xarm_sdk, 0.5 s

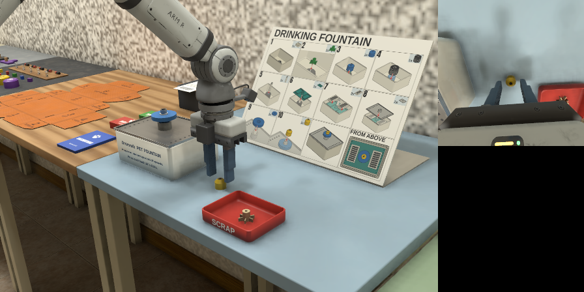R 645 53 34, -1 0 -100, 19 -98 -1, 40. Camera 150 -690 444, 52 77 -37, 82 -57 -6
arm.set_servo_cartesian([645.3, 53.1, 34.0, -179.7, 0.3, 10.8])
arm.set_gripper_position(306)

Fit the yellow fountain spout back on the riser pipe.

arm.set_servo_cartesian([644.8, 53.3, 13.7, -179.7, 0.4, 10.8])
